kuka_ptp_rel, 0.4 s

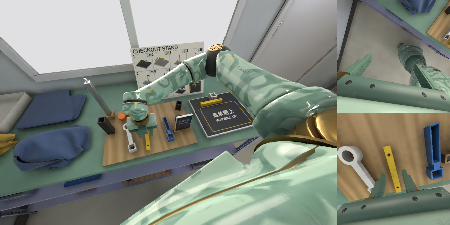R joints 94 24 -106 109 -127 88 -100, 415 -69 52, 0 0 -100, -32 -95 0, 42. L joints 37 137 -11 134 164 -93 50, 276 366 346, 0 0 -100, 0 -100 0, 110. Torso joints 282. Base. Head -30 52. Camera 153 -38 529, 53 -31 -79, -51 -86 0

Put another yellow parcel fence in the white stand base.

R: PTP_REL {A1 -2.51, A2 -0.66, A3 -1.37, A4 -1.87, A5 -1.73, A6 -2.19, A7 0.65}
